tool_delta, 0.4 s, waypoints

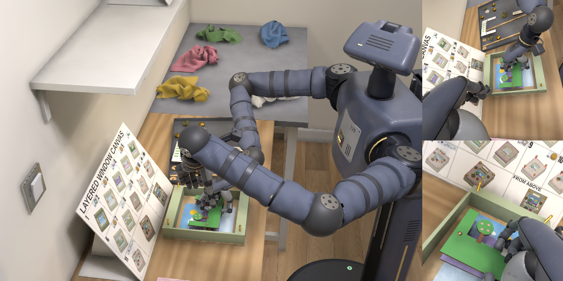R -8 1126 1163, -7 96 -27, -99 -3 15, 22, tips 16 21 107, 17 71 108, 6 45 63, -11 43 56, -22 42 51. L -29 853 956, 19 97 -18, 31 -23 -92, 96, tips 15 12 123, 21 -106 124, 4 -106 125, -13 -107 122, -28 -104 102. Base. Camera 1165, -1 59 81, 100 2 0

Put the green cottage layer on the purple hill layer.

R498500507501497500484t501509497i502490496m500500500r500500500l500500500 L500500500500500500500 B500500500
